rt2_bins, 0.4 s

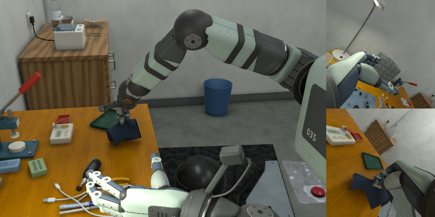R 521 -501 96, 3 -18 -98, 13 -97 19, 1, tips 12 29 106, 18 42 105, 3 43 106, -10 38 102. L 523 111 335, 32 -95 3, -95 -32 4, 81, tips 13 10 103, 18 -89 104, 3 -89 105, -11 -90 102. Camera 527 520 628, -13 -89 -44, -99 14 0

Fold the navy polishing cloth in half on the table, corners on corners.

0 129 120 132 124 127 128 255 128 128 128 128 128 128 128 128 128 128 128 128 128 128 128 128 128 128 0 128 128 128 128 128 128 128 128 128 128 128 128
